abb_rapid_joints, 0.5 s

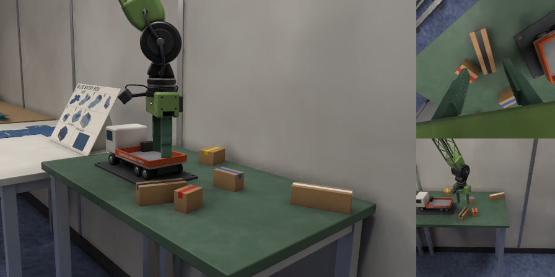R joints 11 31 120 1 28 -17, 708 -130 117, 1 0 -100, -9 100 0, 61. Torso joints 645. Base. Camera 563 -960 313, 29 94 -19, 96 -29 3
MoveAbsJ [11.4,31.4,120.0,0.6,28.3,-17.4], vmax, fine, tool0;
g_MoveTo 60.6;
Set_torso [645.3];
Set_base [0.0,0.0,0.0];

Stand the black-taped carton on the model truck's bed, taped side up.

MoveAbsJ [11.5,32.1,120.6,0.2,27.1,-17.9], vmax, fine, tool0;
